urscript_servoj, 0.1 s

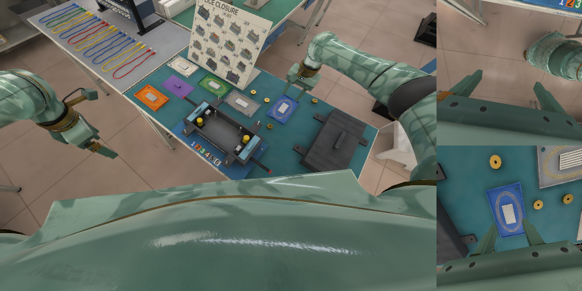R joints 67 45 -73 64 103 -94 -90, 540 -383 106, 0 1 -100, 70 72 1, 54. L joints 48 76 -55 129 110 -107 35, 334 335 200, 0 -1 -100, -76 -65 0, 110. Torso joints 401. Base. Camera 104 -6 615, 40 -4 -92, -10 -99 0
servoj([1.1638, 0.7901, -1.2744, 1.1200, 1.7993, -1.6445, -1.5710]) # right
rq_move(131) # right
servoj([0.8431, 1.3266, -0.9593, 2.2561, 1.9244, -1.8709, 0.6046]) # left
rq_move(0) # left
set_torso([0.401])
set_base([0.000, 0.000, 0.0000])

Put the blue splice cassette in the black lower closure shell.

servoj([1.1233, 0.7453, -1.2672, 1.0309, 1.7419, -1.5702, -1.6428]) # right
set_base([0.000, 0.000, -0.0001])
